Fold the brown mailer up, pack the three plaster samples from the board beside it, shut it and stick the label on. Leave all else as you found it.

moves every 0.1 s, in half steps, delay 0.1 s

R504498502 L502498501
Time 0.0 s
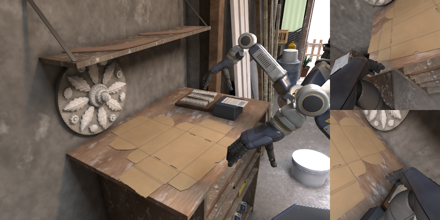C525 R555597508500600500404500527096t515488623i521606624m504606625r487607622l472604602e622598467 L557612390500600500596500473096t515512623i521394624m504394625r487393622l472396602e627613346

B501502499
B502508496
R500500500 B504515491
B506523486
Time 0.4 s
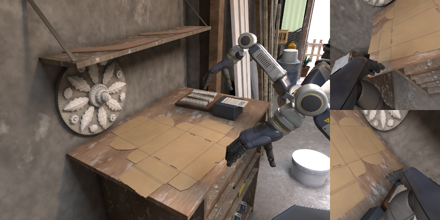C525 R554597507500600500404500529096t515488623i521606624m504606625r487607622l472604602e621598465 L554611389500600500596500471096t515512623i521394624m504394625r487393622l472396602e623613344

B509530482
B511536479
B513542475
B514547472
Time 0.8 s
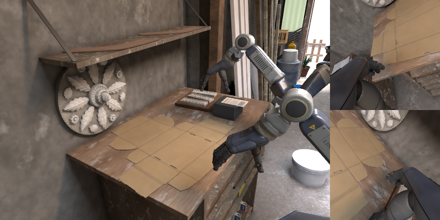C525 R548598501500600500406500535096t515488623i521606624m504606625r487607622l472604602e613598455 L540612383500600500593500464096t515512623i521394624m504394625r487393622l472396602e608613335

B516552469
B517555467
B518558465
B518560464
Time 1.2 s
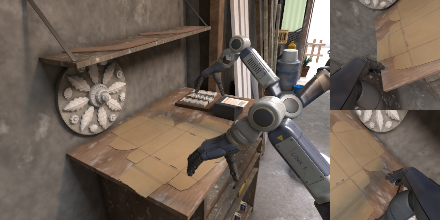C525 R541597494500600500410500544096t515488623i521606624m504606625r487607622l472604602e600598442 L522612378500600500590500456096t515512623i521394624m504394625r487393622l472396602e582613322

B519561463
L504498502 B519561463
B519561464
B518559465
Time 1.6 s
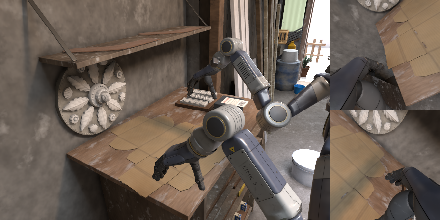C525 R529597486500600500416500555096t515488623i521606624m504606625r487607622l472604602e583598428 L496612373500600500584500445096t515512623i521394624m504394625r487393622l472396602e552613311

B517556466
B516553468
B515549471
B513543474
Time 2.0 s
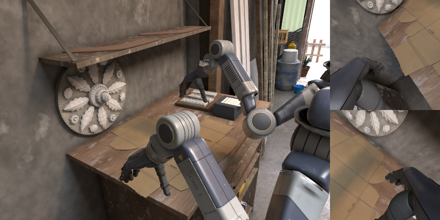C525 R521597482500600500421500562096t515488623i521606624m504606625r487607622l472604602e568598418 L479612372500600500578500438096t515512623i521394624m504394625r487393622l472396602e525613305

B511537478
B509532481
B507525485
B505518489
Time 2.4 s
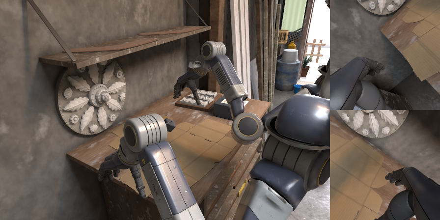C525 R516597479500600500425500567096t515488623i521606624m504606625r487607622l472604602e558598412 L466612372500600500575500433096t515512623i521394624m504394625r487393622l472396602e509613302

B503510494
hold
hold
hold
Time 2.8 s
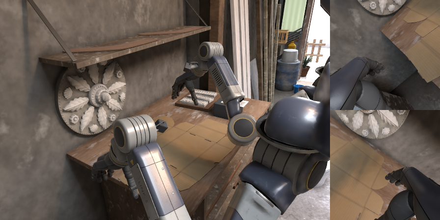C525 R515597479500600500426500567096t515488623i521606624m504606625r487607622l472604602e556598411 L465612372500600500574500433096t515512623i521394624m504394625r487393622l472396602e506613302

hold
hold
hold
Ri499500500m500490500r500497501
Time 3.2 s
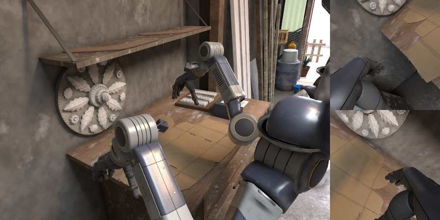C525 R514598478500600500426500567096t515488623i521606624m504606625r487607622l472604602e557598411 L464612372500600500574500433096t515512623i521394624m504394625r487393622l472396602e506613302

R506498502i497500500m500466493r500476499l501488505
Ri495500500m501446471r501442481l505457504
Ri495500500m502452457r502441455l507438480
Rm501475463r503464451l505452456
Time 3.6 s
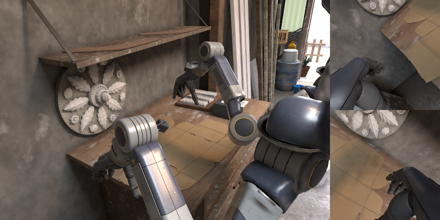C525 R515597479500600500426500567075t515488623i517605624m505551598r488549601l476559604e556598411 L464612372500600500574500433096t515512623i521394624m504394625r487393622l472396602e506613301

Rl503480459
Rm501498493
Rm501499494r500500497l500501492
Rm500500496r500500498
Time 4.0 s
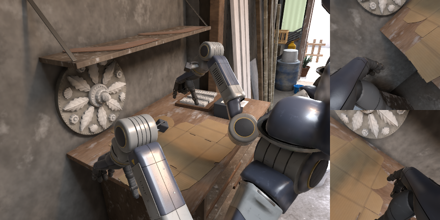C525 R515597479500600500426500567071t515488623i515605624m506543577r490539570l479539563e556598411 L464612372500600500574500433096t515512623i521394624m504394625r487393622l472396602e506613301

Rr500500498
Rr500500498l500500499
R504494502501502503500r500500498
R503486503505504504500e501506507
R502478505507506505500r500501499e503510514
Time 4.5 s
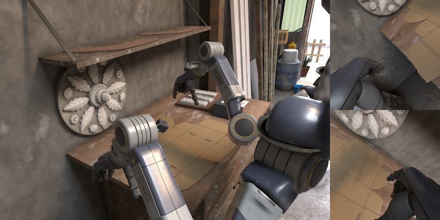C525 R515596479499600502427498568072t515488623i515605624m506544575r490539567l478539560e557598412 L464612372500600500574500433096t515512623i521394624m504394625r487393622l472396602e506613301

R504472506508508508500r500501499e503510519
R504466506509508510500e503512523
R503460503510508513500e503512523
R502456501513510514500e506516527
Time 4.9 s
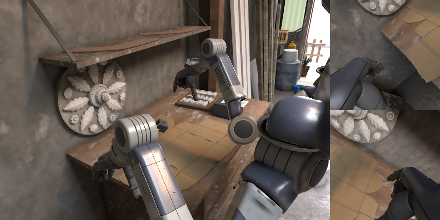C525 R515590480493599508431490572072t515488623i515605624m506544575r490540566l478539560e557601416 L464612372500600500574500433096t515512623i521394624m504394625r487393622l472396602e506613301

R502454496515510515500e509520530
R498454488515508515500e510520533
R496454483514506517500e511522535
R495458476514504517500e514524539
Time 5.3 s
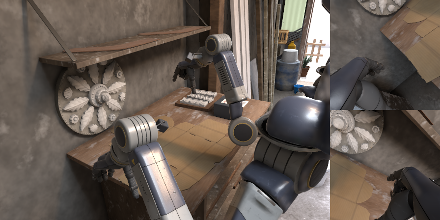C525 R513578479481596522439471574072t515488623i515605624m506544575r490540566l478539560e560606423 L464612372500600500574500433096t515512623i521394624m504394625r487393622l472396602e506613301

R493464466514502517500e516524539
R490474457514500517500e518526538
R490482448515496515500e520524539
R488492441514494513500e524522541
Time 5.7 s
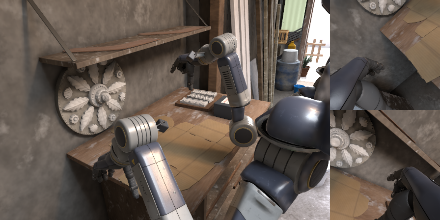C525 R510572470470589533444455570072t515488623i515605624m506544575r490540566l478539560e564611432 L464612372500600500574500433096t515512623i521394624m504394625r487393622l472396602e506613301

R489506434511492511500e525522539
R489520430507488509500e526522537
R490532426506486507500e527522538
R495544424506484502500e528520536
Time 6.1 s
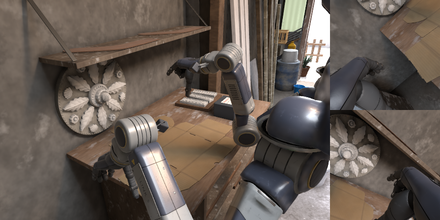C525 R506576454461584537442447561072t515488623i515605624m506544575r490540566l478539560e570616440 L464612372500600500574500433096t515512623i521394624m504394625r487393622l472396602e506613301

R502556425503484499500e529518534
R505564426499484497500e529516530
R511570429496484494500e529516528
R518576432495484491500e528514525
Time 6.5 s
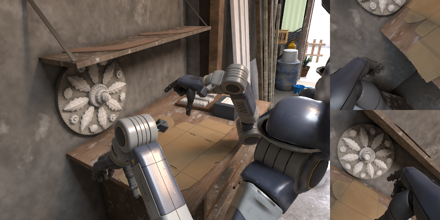C525 R506590438459585532434447554072t515488623i515605624m506544575r490540566l478539560e576620447 L464612372500600500574500433096t515512623i521394624m504394625r487393622l472396602e506613302

R524578438495486491500e527514523
R529576443493486491500e524514519
R533572449492488488500e523510516
R534568456492490488500e522508516
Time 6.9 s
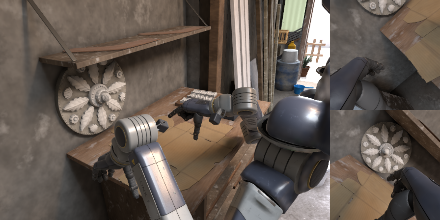C525 R512608424462589524425455549072t515488623i515605624m506544575r490540566l478539560e582623451 L464612372500600500574500433096t515512623i521394624m504394625r487393622l472396602e506613302

R534560460494490489500e519508512
R535554465494492489500e516508509
R531546472493494491500e514504508
R526536479495496491500e510504507
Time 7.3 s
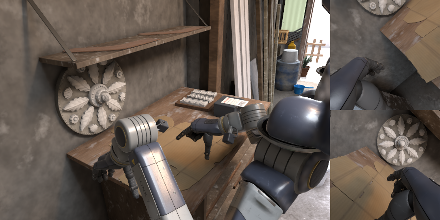C525 R518619417467593519420462546072t515488623i515605624m506544575r490540566l478539560e586625454 L464612372500600500574500433096t515512623i521394624m504394625r487393622l472396602e506613302

R522526483497496492500e507502503
R516518487e506502502
R509508495499500497500e502502501
R504502500
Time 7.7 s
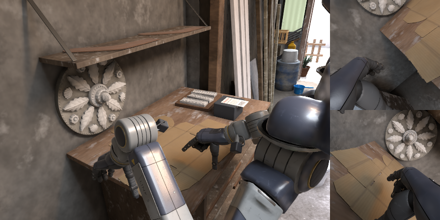C525 R522625413471595516417467545072t515488623i515605624m506544575r490540566l478539560e588625454 L464612372500600500574500433096t515512623i521394624m504394625r487393622l472396602e506613302

hold
hold
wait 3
R504496500
hold
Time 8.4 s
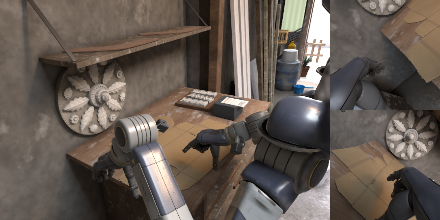C525 R522625413472595516417468545072t515488623i515605624m506544575r490540566l478539560e587625454 L464612372500600500574500433096t515512623i521394624m504394625r487393622l472396602e506613302

hold
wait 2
R502504501498500499500t500507502i500487502 L514508534500516500500
R502510501497500497500t500512501i500483498 L521518568500530500500
R502512501496500494500t500511501i500485496 L525522580500534500500
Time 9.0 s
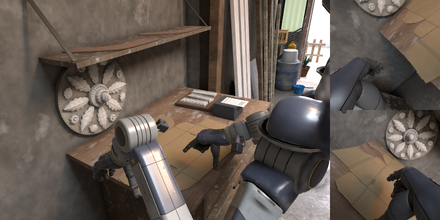C525 R523625413472595515417469546064t515491624i515597625m506544575r490540566l478539560e588626454 L466613377500600500568500427096t515512623i521394624m504394625r487393622l472396602e504613305

R502510501496500494500t500510499i500488486 L525522578500534500500
R501508498498500495500t500509494i501490485 L524522576500534500500e479500534
R501510498498500495500t500511487i500497492 L524520577502534501500e479498534
R501510498496498494500t501511486i500501500 L524520577502534501500
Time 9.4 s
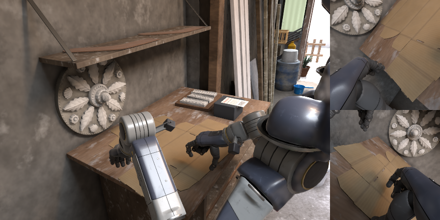C525 R522628413477596513415473546039t516507621i516579610m506544575r490540566l478539560e588626453 L471619394501600499547499412096t515512623i521394624m504394625r487393622l472396602e500613313

R503510499496500494500t500508499i501494498m500500498r500500499l501500499 L524522577502534501500
R502510501497500497500t499498502i500498497m501500500r500500499l501500500 L524522577501534503500
R502510501497500497500t500501496i500500499r500499500 L524522576502534501500
R503510499496500494500t500501491i500502499m500500501r500500501 L524520576500534500500
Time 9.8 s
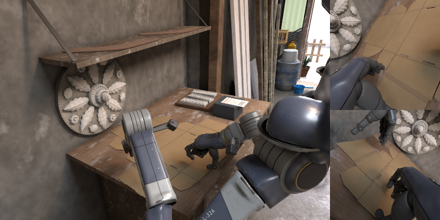C525 R522631413481598510414478546032t516513615i516577608m506544574r490540566l479539560e589627453 L476624412500600500521500402096t515512623i521394624m504394625r487393622l472396602e495613324

R501510498496500494500t500502493 L524522577500534500500e479486554
R501510498498500495500i500500499 L524522577502534501500
R500510500498500495500 L524522576502534501500
R500510500497500497500 L523522573502534501500
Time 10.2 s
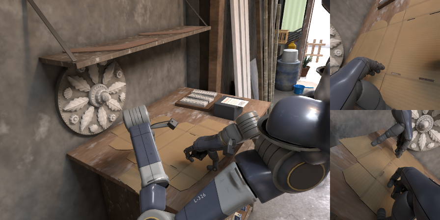C525 R522634412486599508413484547030t516516607i516578608m506544574r490540567l479539560e589627452 L481630431500600500491500400096t515512623i521394624m504394625r487393622l472396602e492610337

R502512501495500496500 L520526565502532501500
R503518499498500495500 L513534545502520501500
R503524499499500497500e509506504 L510540524500508500500
R502532496e520510504 L505544509
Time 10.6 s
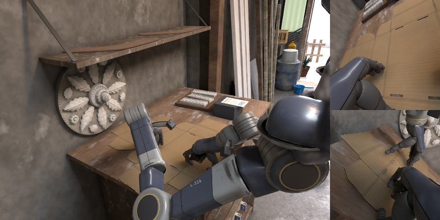C525 R522638412489599506413488547030t516516607i516578608m506544574r490540567l479539560e591629452 L484636442500600501475501403096t515512623i521394624m504395625r487393622l472396602e492611346

R501538498e526514500 L504550500
R501526503 L503552497
Lm501496502
R495518507t500497501
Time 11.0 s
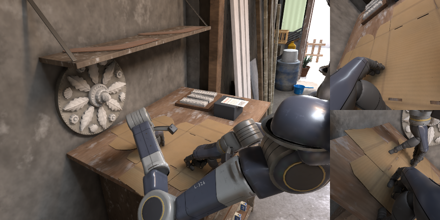C525 R523641411488599505413487547028t516518606i516578608m506544574r490540567l479539560e594630452 L485637442499600504476504403096t513515622i521394624m503397624r487393622l472396602e493612346

Lt503497501
Rt500497501 Lt503496502m501494503
R491516511t500496501 L502548494m501493503
R484514517 L505546493t503495502m501492502
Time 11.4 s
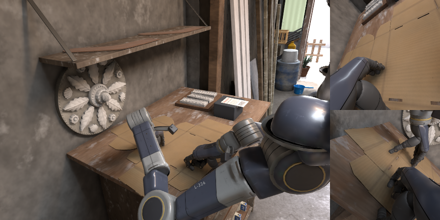C525 R522641412489599505413488547030t516516607i516578608m506544574r490540567l479539560e593630452 L485637442499600505476504403096t514514622i521394624m503397625r487393622l472396602e493612345

R481512520 L508546492m502492502
R477508523 L508544492t505496502m502492501
R481492520505500509500 Lm503492501
R485476520510500517500t499502500 Lt507498501
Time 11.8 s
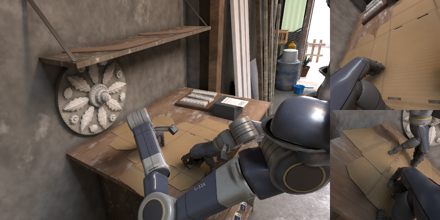C525 R520640414489599505413488547035t517511608i516578608m506544574r490540567l479539560e592629453 L485637441499600504476504403096t512511623i521394624m502394626r487393622l472396602e493613345

R486462522511502524500t498505499
R486456527511502524500t497508497 Lt508499501m504493500
R486458542512502523500t495510496e510490524 Lt508500501
R488462560511502520500t494512495e523492534 Lt510500500m505495500
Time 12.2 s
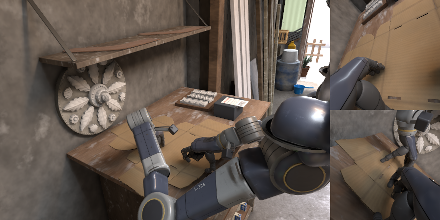C525 R519632416475596513415472545038t520507610i516578608m506544574r490540567l479539560e594628456 L485637441498600504476503403096t511510623i521394624m503389625r487393622l472396602e493612345

R496472576t494513494e543498536 Lt513500501
R504482588504502506500t493512494e560502538 L505542493495502496500t514500501m504504502
R512488594t494508495e569504536 L501542494t515500501m504507503
R514494595503502499500e570504530 L498542495m504510503
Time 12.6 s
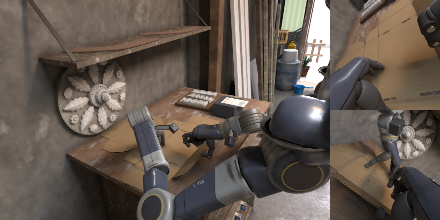C525 R521626430468593516418464544027t518519606i516578608m506544574r490540567l479539560e605628463 L485637442498600502475501403096t513511623i521393624m503381624r487393622l472396602e492611347

R506500561t495502498e547502518 L497542497t512500500m504512503
R501498524t497499499 Lt511499500m502514503
Rt498497500 Li500501500m501516503
Rt499496500 Lt508496501m500518503
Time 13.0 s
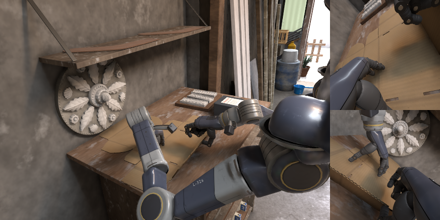C525 R523626440468593516418464544024t513521605i516578608m506544574r490540567l479539560e610628465 L484637443499600503474502403096t517515622i521394624m506384624r487393622l472396602e492611347

Rt500496500 Lt508495502m500520503
Rt501496500 Lt507494502m499521503
Rt501497500 Lt507492503m499522504
Rt501497500 Lt507491503m499523504
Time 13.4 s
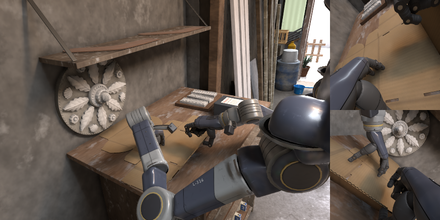C525 R523626441468593517418464544029t514517606i516578608m506544574r490540567l479539560e611628465 L485637444499600503474503403096t517517622i521395624m506387623r487393622l472396602e492611347

Lt507491503m499523504
R497500501t501499499 Lt507490503m499524504
Lt507490503i500501500m499524503
R493502506500494500500t501500499 Lt507489503i500499500m499523503
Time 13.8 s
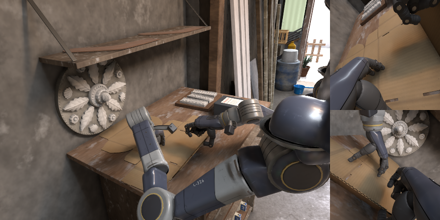C525 R523626440468593517418464544031t515515607i516578608m506544574r490540567l479539560e611628465 L485637443499600504474503404096t516515622i521395624m505391624r487393622l472396602e492612347

R491506511500484500500 Lt507488503i500499500m499523503
R488510517500478500500t501500499 Lt507488504m499522504
R488510519500476500500 Lt507487504
R481500533500482500500 Lt507486504
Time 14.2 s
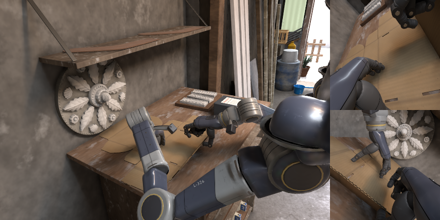C525 R521628443466593512412464532031t517515607i516578608m506544574r490540567l479539560e618628467 L485637443499600504473504404096t516514622i521394624m505395625r487393622l472396602e492612346

R476490555e514478528
R470490570t498501499e509474530 Lt507486504m498519503
R468496575t497501499
R464510569
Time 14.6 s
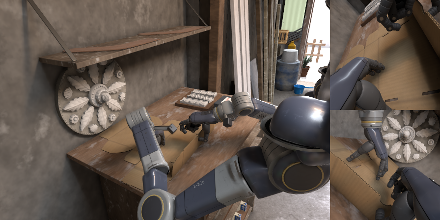C525 R516626455466593510411464529031t518514607i516578608m506544574r490540567l479539560e620624472 L485637443499600504473504404096t515513623i521394624m505394625r487393622l472396602e493612346

R461524562t496502499 L498544490
R469522543 Lt507486504
Rt496499500i499502502
R518494514500500500500t494494510i499510514
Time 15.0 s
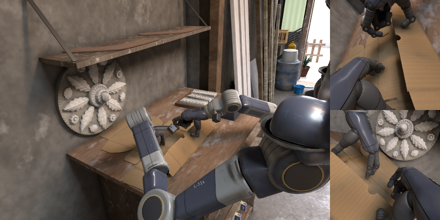C525 R512629462466593510411464529032t518514607i516579608m506544574r490540567l479539560e620623473 L485637443499600504473504404096t514512623i521394624m504394625r487393622l472396602e493612346

R554476512496500498500t493488517i500510517e547496507 Lm499519503
R580470510494498499500t493490515e570500504
R591474515491496501500t497497507i500504504
R585494534490494504500t500502501
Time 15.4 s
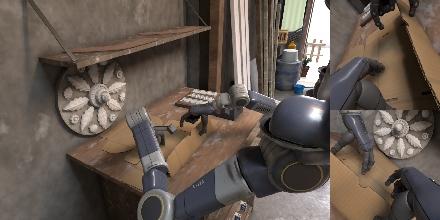C525 R525624464466594507411465529049t510503624i515589625m506544574r490540567l479539560e634624473 L485637443499600504473504404096t515513623i521394624m505394625r487393622l472396602e492612346

R572514557489492506500t504500500
R558528573488492508500t504497500
R549534579488492508500t503497500e575498467
R530526556491494505500e546492483
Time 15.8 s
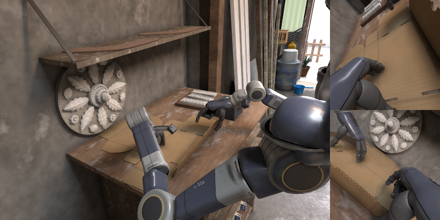C525 R541627476460592497412463528050t514503625i515592625m506544574r490540567l479539560e654626463 L485637443499600504473504404096t515512623i521394624m504394625r487393622l472396602e492612346

R511510524 Lm498518503
R498504504 Lt506486504
hold
hold
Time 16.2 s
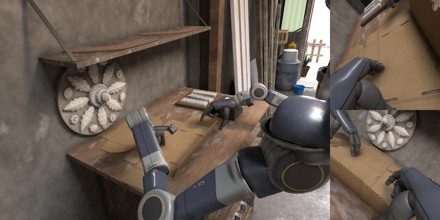C525 R544629481459591494412462527051t515502625i515592625m506544574r490540567l479539560e656626462 L485637443499600505473504404096t515512623i521394624m504394625r487393622l472396602e493612346

hold
R496502500 Lm498517503
R492504499 Lt507486503
R491506501 Lt506487503
R493504501
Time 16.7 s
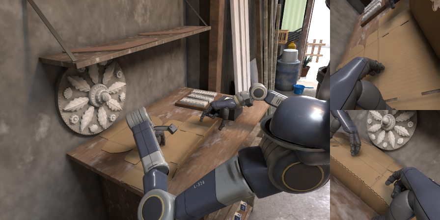C525 R543630481459591494412462527051t515502625i515592625m506544574r490540567l479539560e655626462 L485637443499600504473504404096t515513623i521394624m504394625r487393622l472396602e493612346

R496502500
hold
Lt507486504m498516503
hold
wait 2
